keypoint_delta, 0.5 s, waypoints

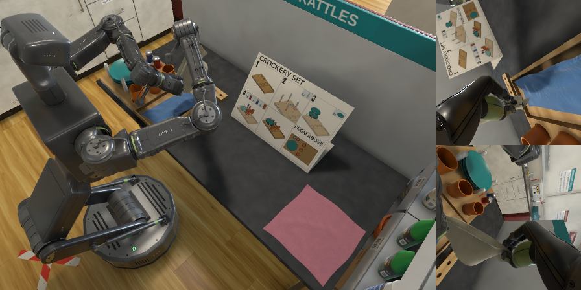R -103 677 948, 43 80 41, -69 0 72, 0, tips 15 35 125, 25 50 126, 6 49 126, -10 43 56, -22 41 51. L -182 823 868, -2 66 75, -93 -29 23, 0, tips 14 -38 126, 25 -49 125, 7 -51 126, -10 -43 56, -22 -42 51. Base. Camera 1753, 0 82 57, 100 0 0

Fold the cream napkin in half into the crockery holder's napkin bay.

R500511516484515485484515485t501514495i497492497m500493496r500500500l500500500 L472479509502531469508533460t502485495i497507497m499506497r500500500l500500500 B500500500
